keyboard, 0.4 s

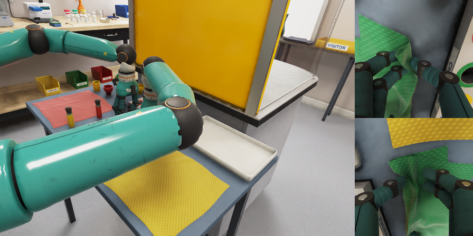R -53 443 633, 0 100 0, -72 0 -69, 24, tips 0 -20 144, 12 21 146, -12 21 146. L -161 447 770, 0 100 -1, 69 1 73, 1, tips 0 2 145, 12 -23 145, -12 -9 148. Base. Camera 470, 3 50 86, 100 -7 0

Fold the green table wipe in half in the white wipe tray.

R> f9 z7 thumb 0 -5 2 index 0 2 1 middle 0 2 0 L> x1
